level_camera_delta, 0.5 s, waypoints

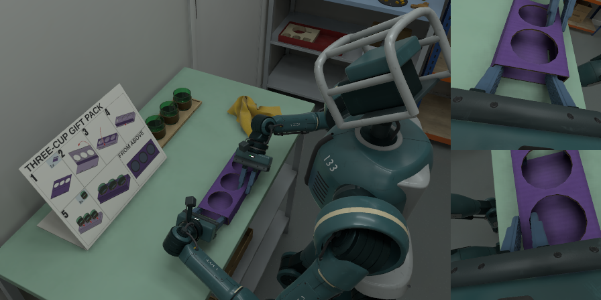R 63 1036 911, -28 75 -60, -91 -1 41, 16. L -38 1048 821, 40 47 79, 89 0 -45, 67. Base. Camera 1914, 0 69 72, 100 0 0

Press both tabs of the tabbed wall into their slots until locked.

R498509500501503502485 L500517498496499501501 B500500500
